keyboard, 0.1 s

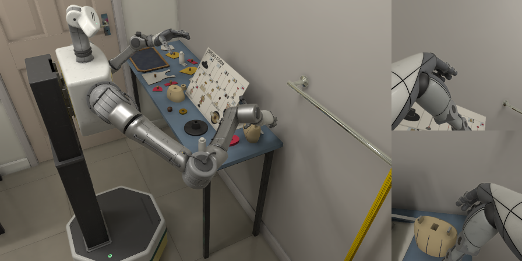R 274 981 1224, -14 85 51, 97 0 26, 104, tips 9 -10 133, 25 111 135, 7 111 136, -12 107 133. L -95 751 1580, 72 16 -67, -67 43 -61, 104, tips 9 10 133, 25 -112 135, 6 -113 135, -11 -113 131. Base. Camera 1916, -1 64 77, 100 1 0

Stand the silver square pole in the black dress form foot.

R> f1
